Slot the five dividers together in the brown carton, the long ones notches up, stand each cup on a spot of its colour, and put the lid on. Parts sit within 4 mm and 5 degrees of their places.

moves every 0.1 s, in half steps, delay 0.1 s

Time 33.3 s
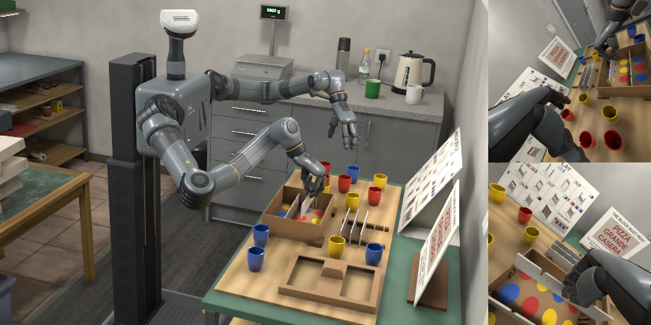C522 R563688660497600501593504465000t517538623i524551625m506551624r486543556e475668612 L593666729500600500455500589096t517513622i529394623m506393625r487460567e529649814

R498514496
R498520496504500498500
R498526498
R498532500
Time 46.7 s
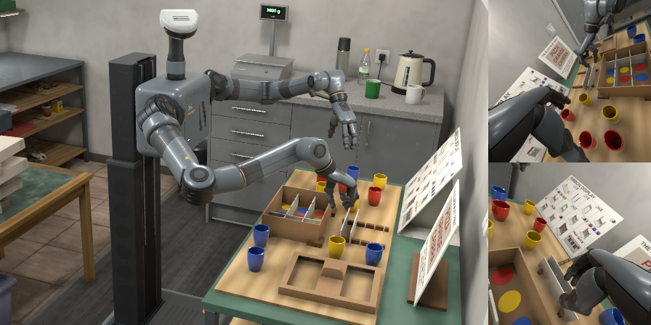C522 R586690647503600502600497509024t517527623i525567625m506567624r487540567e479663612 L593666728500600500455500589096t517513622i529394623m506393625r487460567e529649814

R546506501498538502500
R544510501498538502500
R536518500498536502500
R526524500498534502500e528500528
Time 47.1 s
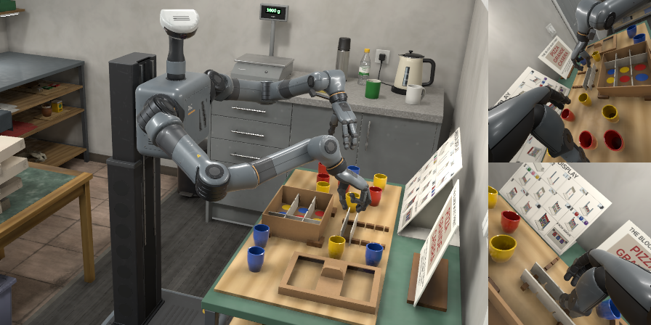C522 R595693647501600501598499481024t517527623i525567625m506567624r487540567e488663620 L593666728500600500455500589096t517513622i529394623m506393625r487460567e529649814

R514524500500526500500
R504518498500518500500
R500510498
hold
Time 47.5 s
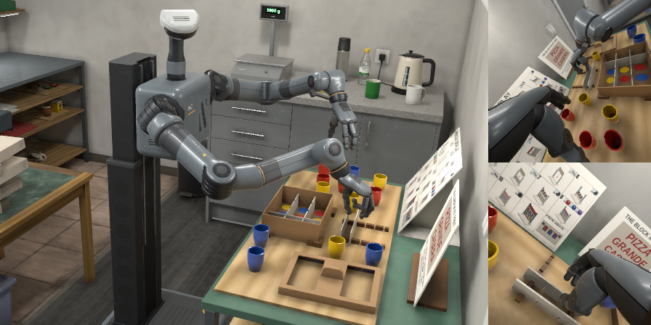C522 R597697647500600501594500467024t517527623i525567625m506567624r487540567e490664623 L593666728500600500455500589096t517513622i529394623m506393625r487460567e529649814

hold
R498510502t500502500i500497500m500497500
R498520502t500504500i500495500m500495500
R500528502500500502500i499495500
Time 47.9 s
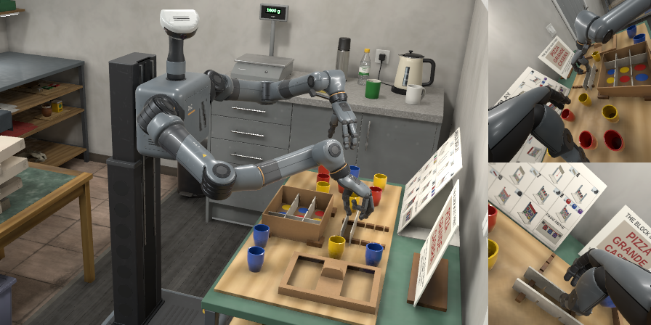C522 R597699647500600501595500467020t517528623i525565625m506565625r487540567e490665623 L593666728500600500455500589096t517513622i529394623m506393625r487460567e529649814

R500530500t500503500i499494500m500495500
R500524500t500503500i499494500m500495500
R500514500t500503500i499494500m500495500
R500506500t500503500i499494500m500495500
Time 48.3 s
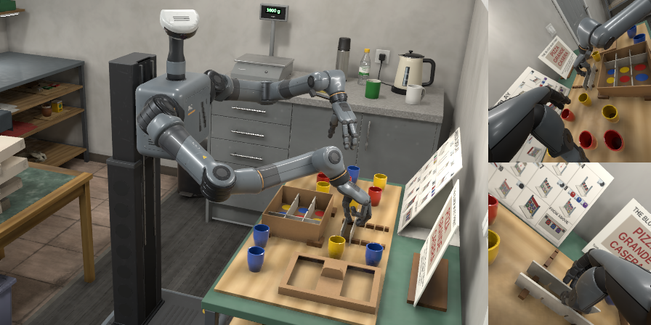C522 R597704647499600501594501467010t517532623i524558625m506558625r487540567e489667624 L593666728500600500455500589096t517513622i529394623m506393625r487460567e529649814

Rt500503501i499494500m500495500
Rt500503500i500495499m500495500
Rt500504500i500496499m500495500
Rt500506500i500498500m500497500
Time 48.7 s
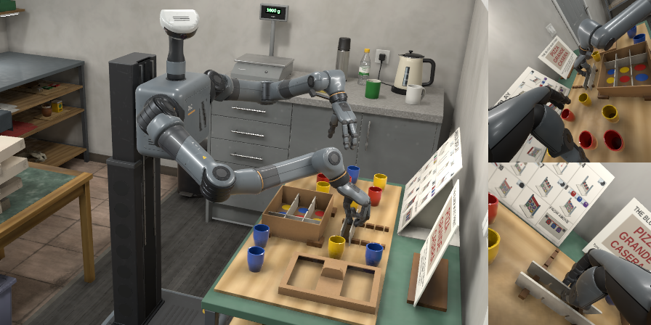C522 R597704647500600501594501467001t517535624i524553625m506553625r487540567e489667624 L593666728500600500455500589096t517513622i529394623m506393625r487460567e529649814

Rt500503500i500499500m500500499
Rt502513495i499493497m500493496r500500499
Rt503525488i499485493m500486492r500500497
Rt505534482i498480490m500481489
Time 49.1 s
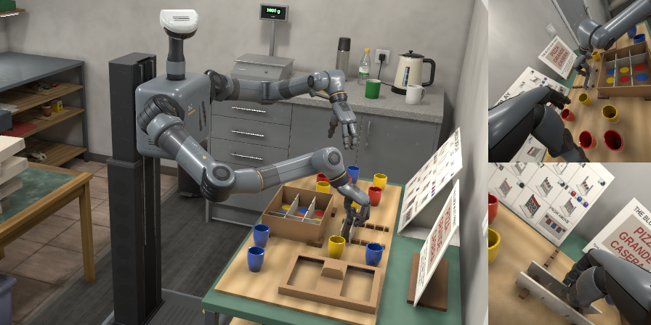C522 R597704647500600501595501467000t517538623i524552625m506552624r487540566e489667624 L593666728500600500455500589096t517513622i529394623m506393625r487460567e529649814

R500496500m500483490r500500497
R498484500m500483490r500500497
R498468500r500500497
R496444502r500500497
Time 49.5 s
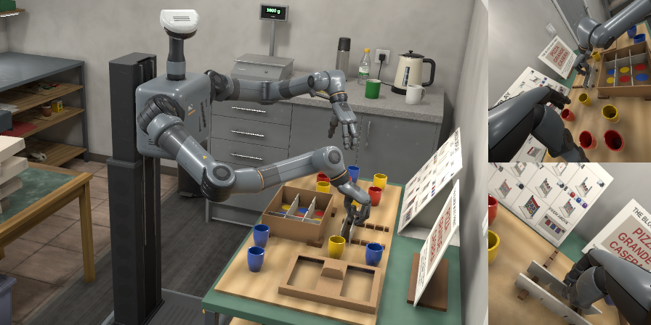C522 R597701647500600501595500467000t516539623i524552625m506552624r487540562e490666624 L593666728500600500455500589096t517513622i529394623m506393625r487460567e529649814

R494426504
R486430504498488500500i498480490r500500497
R480446506498476498500
R474462508500468498500e480484470
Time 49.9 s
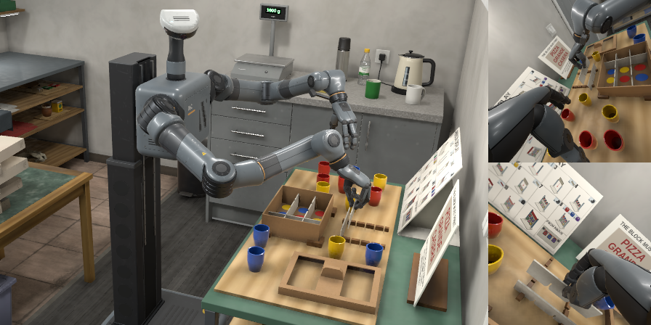C522 R595687649501600500597499476000t516539623i524552625m506552624r487540559e489662620 L593666729500600500455500589096t517513622i529394623m506393625r487460567e529649814

R470472510502464500500r500501498
R468480510500462500500
R466488512500462498500
R464492512502462498500r500502499
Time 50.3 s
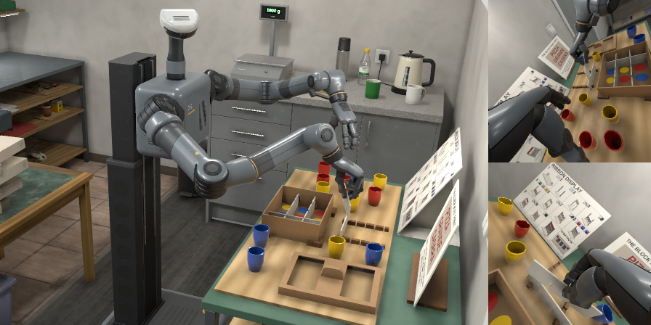C522 R588683651502600500600498503000t516539623i524552625m506552624r487541557e483660614 L593666728500600500455500590096t517513622i529394623m506393625r487460567e529649814

R462496511502462498500
R462500511500464500500
R462500511500464500500
R464498512502462498500
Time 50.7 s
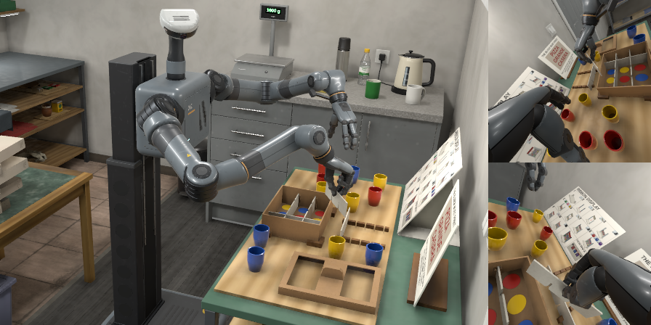C522 R580682653503600501595497531000t516539623i524552625m506552624r486543556e477660609 L593666728500600500455500590096t517513622i529394623m506393625r487460567e529649814

R464500512502462498500
R462500511502462500500
R462500511502462500500
R462500511502462500500
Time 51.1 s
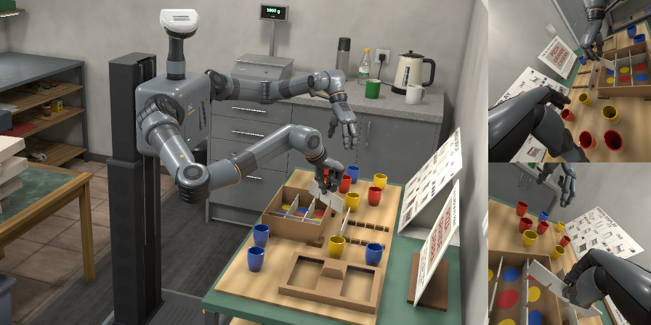C522 R572682656504600503582495557000t516539623i524552625m506552624r486543556e472660606 L593666728500600500455500589096t517513622i529394623m506393625r487460567e529649814

R464500512502464500500
R464500510502464500500
R464500512502462500500
R462500511502462500500
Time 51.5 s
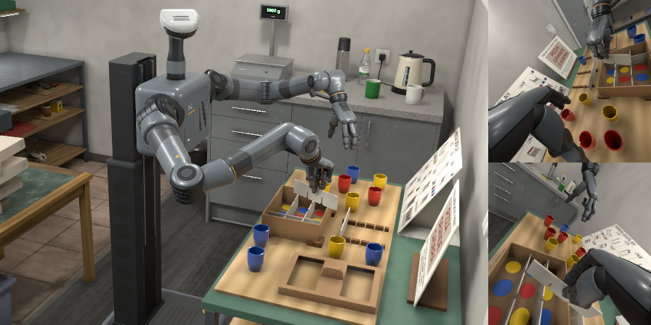C522 R564682659504600505563494577000t516539623i524552625m506552624r486543556e469660605 L593666728500600500455500589096t517513622i529394623m506393625r487460567e529649814

R464500512502462500500
R466504510502464500500
R468506510502468500500
R478510508502474500500
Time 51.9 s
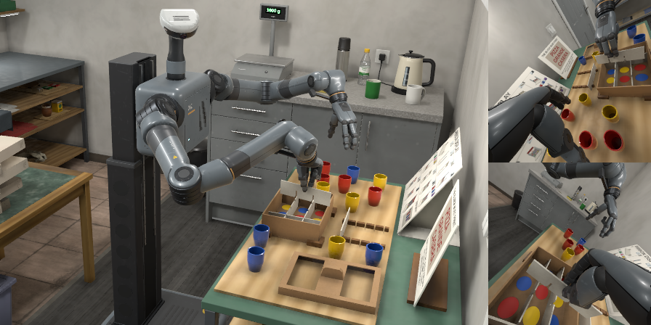C522 R556683661503600507541492591000t516539623i524552625m506552624r486543556e468661604 L593666728500600500455500589096t517513622i529394623m506393625r487460567e529649814

R488510504500482500500
R496506502500492500500
hold
hold
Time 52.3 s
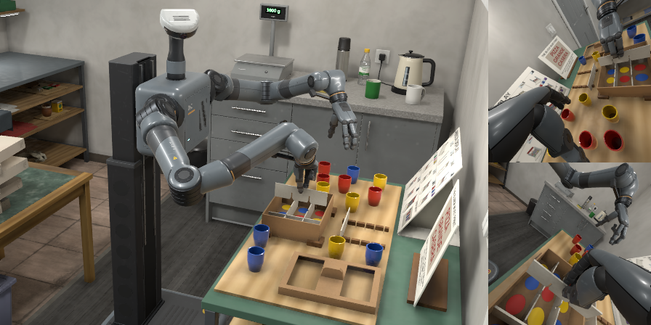C522 R555684662503600508533492594000t516539623i524552625m506552624r486543556e468661605 L593666728500600500455500589096t517513622i529394623m506393625r487460567e529649814

hold
R500504502494496498500
R500510504490494496500
R498512504492496494500
R494512502496498492500
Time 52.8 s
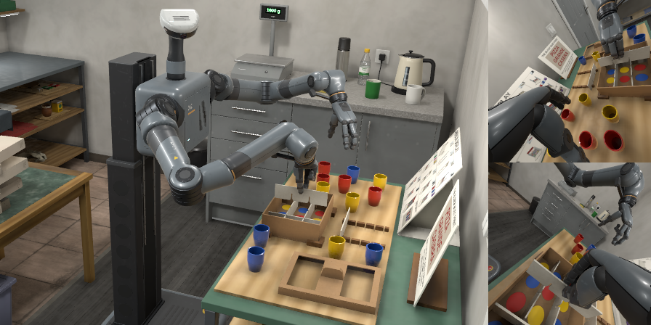C522 R555686662504600503530496595000t516539623i524552625m506552624r486543556e469661605 L593666728500600500455500589096t517513622i529394623m506393625r487460567e529649814

R492508502
R496504500500500500500
R500506500502500506500
R504510500504500510500
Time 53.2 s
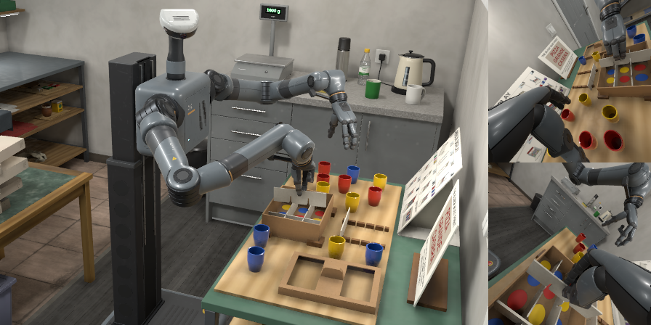C522 R554687662506600502530496595000t516539623i524552625m506552624r486543556e468662605 L593666728500600500455500589096t517513622i529394623m506393625r487460567e529649814

R506514498504500508500
R504518498502500504500
R500526498
R500532500
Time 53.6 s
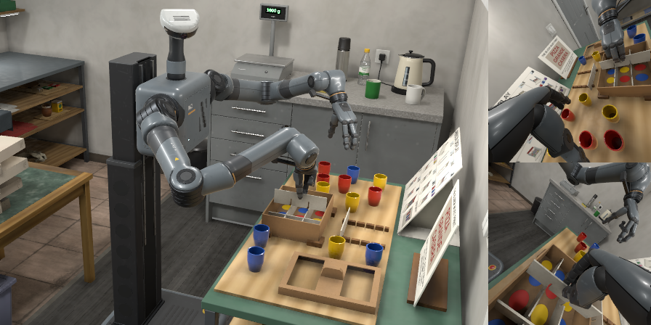C522 R555691662502600505530495595000t516539623i524552625m506552624r486543556e469663606 L593666728500600500455500589096t517513622i529394623m506393625r487460567e529649814

R500538500
R500540500
R500536500t507532483
R500532500
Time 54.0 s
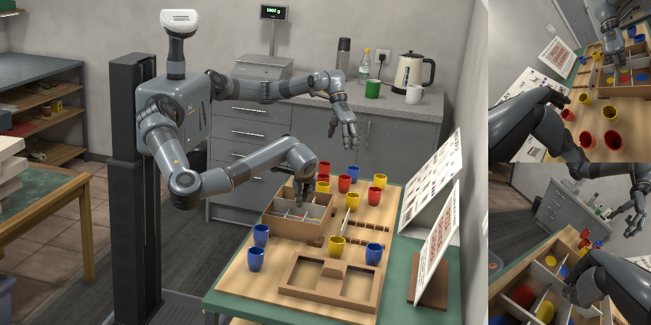C522 R555699662501600505530495595000t516539623i524552625m506552624r486543556e467666607 L593666728500600500455500589096t517513622i529394623m506393625r487460567e529649814

R500524500
R500516500
hold
hold
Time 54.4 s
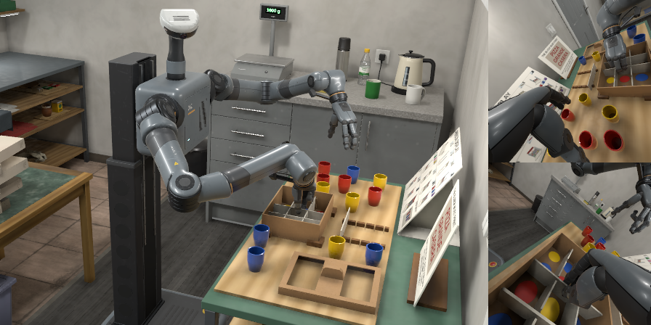C522 R555704662502600505530495595000t517539623i524552625m506551624r486543556e467668608 L593666728500600500455500589096t517513622i529394623m506393625r487460567e529649814

Rt504525489i499484493m500488494
Rt501509497i500494498m500496498
R498500500t500499500i500501500m500501500
Rt500499500i500501500
Rt500499500i500502500m500502500
R500498500t500498500i500502500m500502500
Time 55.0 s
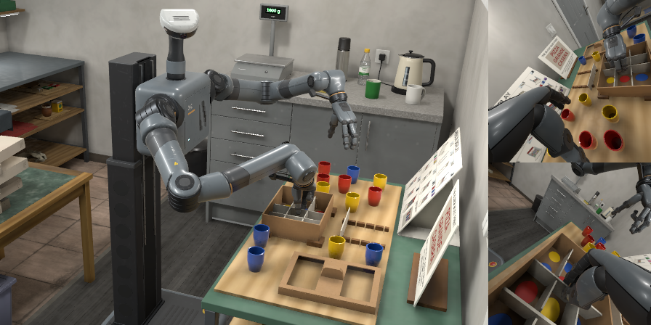C522 R555703662502600504530495595001t517537623i524554625m506553625r486543556e467668607 L593666728500600500455500589096t517513622i529394623m506393625r487460567e529649814

R500488500t500495499i501509500m500507499r500499502
R500474500500502500500t500487500i501514500m500513500r500499505
R502464500500508500500t500490500i501511499r500499505
R506462498500516500500t500495501r500499505
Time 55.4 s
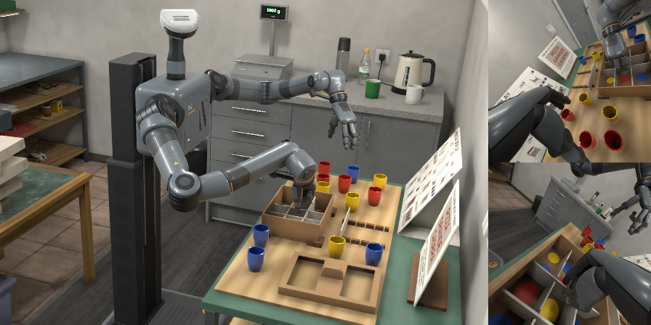C522 R555700662501600504531495595018t517529623i525564625m506562624r487542559e467666607 L593666728500600500455500589096t517513622i529394623m506393625r487460567e529649814

R512466496500526500500i500501500r500499505
R516470494498534500500r500499505
R522476492498536502500r500499504
R528482490500536500500e502488494
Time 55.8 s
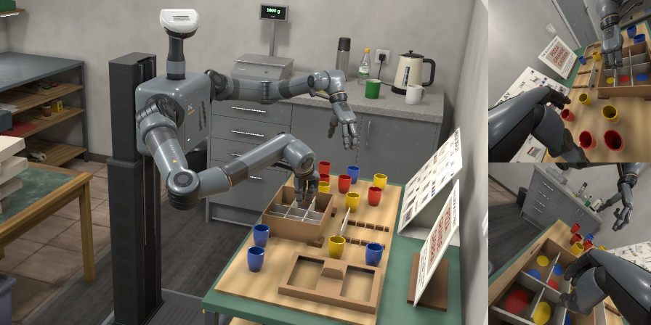C522 R558693661502600503550496586024t517527624i525567625m506567625r487541565e467664605 L593666728500600500455500589096t517513622i529394623m506393625r487460567e529649814

R532490490500536500500
R532492490498536500500
R532494490498536500500
R532498490500536500500
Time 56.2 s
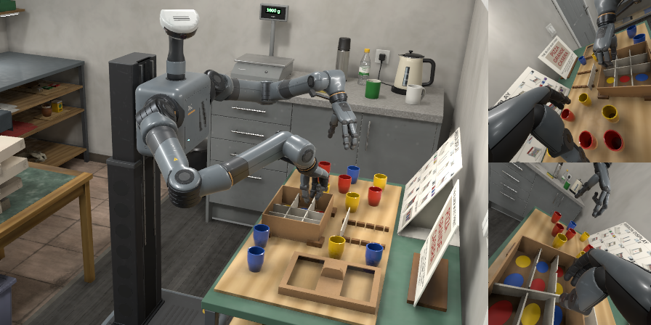C522 R565690659502600502572497570024t517527624i525567625m506567625r487540567e468663605 L593666728500600500455500589096t517513622i529394623m506393625r487460567e529649814

R532498488500536500500
R532498488498536500500
R534500488498536500500
R534500490500536500500
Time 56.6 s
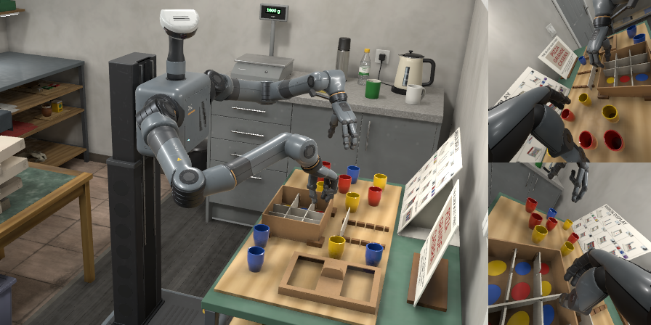C522 R572690656502600501588498548024t517527624i525567625m506567625r487540567e471664608 L593666728500600500455500589096t517513622i529394623m506393625r487460567e529649814

R532500490500536500500
R532500488498534500500
R532500488498534500500
R534502488500536500500
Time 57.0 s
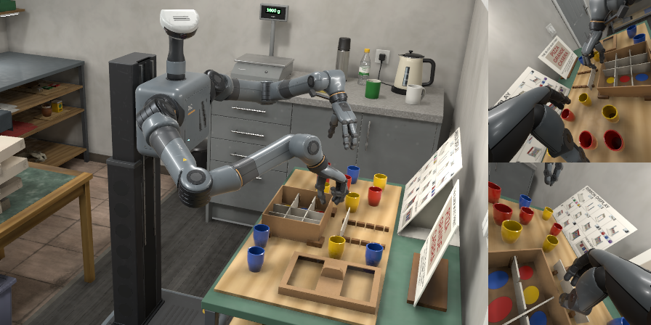C522 R579690654501600500597499523024t517527624i525567625m506567625r487540567e476665611 L593666728500600500455500589096t517513622i529394623m506393625r487460567e529649814

R534504488500536500500
R532504490500536500500
R530508490500536500500
R530512490500536500500
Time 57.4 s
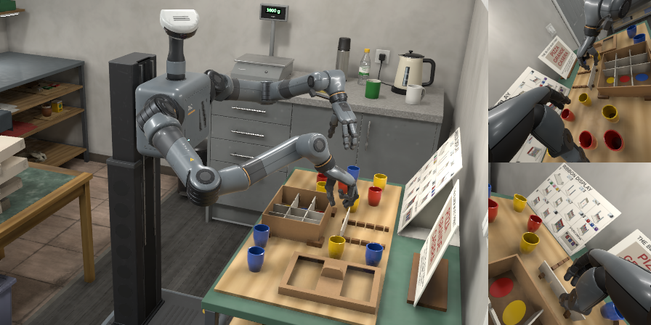C522 R586691651501600501600499496024t517527624i525567625m506567625r487540567e482666616 L593666728500600500455500589096t517513622i529394623m506393625r487460567e529649814

R522520492500534502500
R514522494498530502500
R506520498498524500500
R502514500500516498500
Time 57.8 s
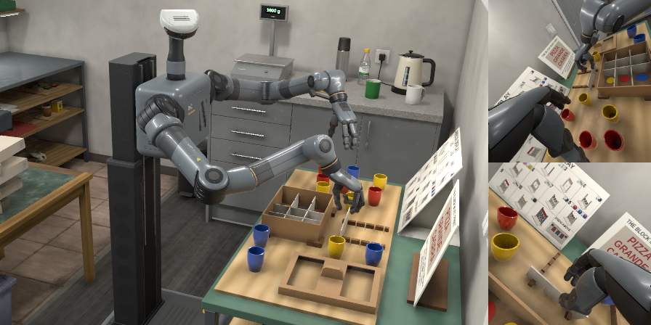C522 R590695650500600500596500472024t517527624i525567625m506567625r487540567e486667621 L593666728500600500455500589096t517513622i529394623m506393625r487460567e529649814

hold
R498502500500502500500
hold
R500500500
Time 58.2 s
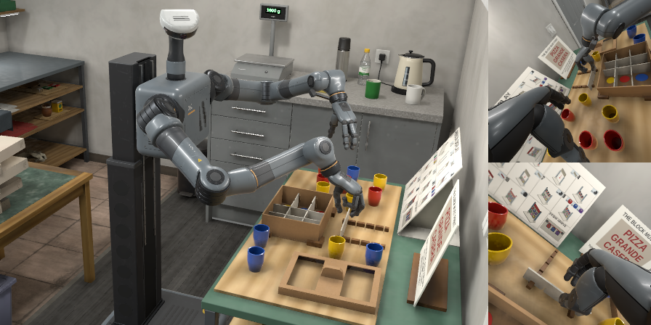C522 R590697650500600501594500467024t517527624i525567625m506567625r487540567e486668621 L593666728500600500455500589096t517513622i529394623m506393625r487460567e529649814

R500502500t500503500i500497500m500497500 Lt500497501i500502501m500503500
R500508500t500505500i499494500m500495500 L502502500500498500500t500492502i499508501m500508500
R500518500t500505500m500495500 L506504500t500488502i499511501m500512500
R500528500t500505500i499494500m500495500e496504498 L512506500t500490501i499511500m500512500
R500530502t500504500i499494500m500495500 L518508500498498500500t500489500i499511500m500512500
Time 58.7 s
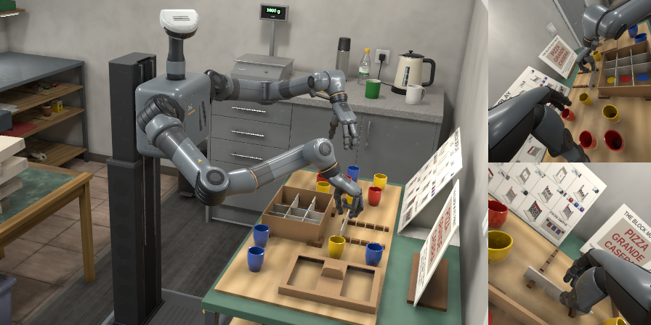C522 R590700650500600500594500467014t517531624i525562625m506562625r487540567e485669621 L594666728500600500455500589084t517504624i528404625m506402625r487460567e529649813

R500524500t500504500i499494500m500495500 L524512500498496500500t500490500i499512500m500512500
R498516500t500504500i499494500m500495500 L528516502500494500500t500490500i499512500m500512500
Rt500505500i499494500m500494500 L534518502500494500500t500489500i499512500m500512500
R500502500t500505500m500494500 L538520501498494500500t500490500i499512500m500512500
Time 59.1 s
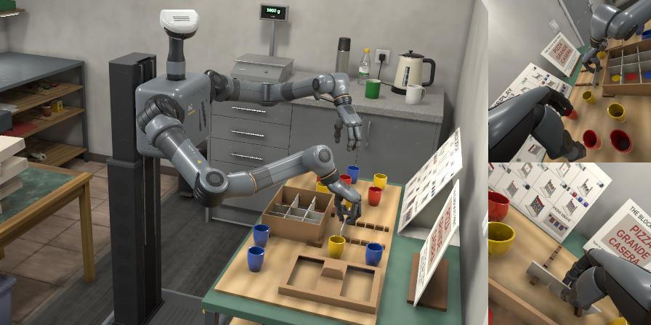C522 R590704650500600500594500467003t517536624i524555625m506557625r487540567e484670622 L600669729499600499452500588058t517492624i527418625m506417625r487460567e531650811

Rt500503500i500497499 L544522501498494500500t500491500i499512500m500512500
Rt501513495i499491496m500495496r500500499 L546524503498494500500t500491500i500505500m500510500
Rt503527488i499485493m500489493r500500497 L546524503498492500500t500490500i499505500m500505500
Rt505536480i498480490m500485489 L546524501498492500500t500499499
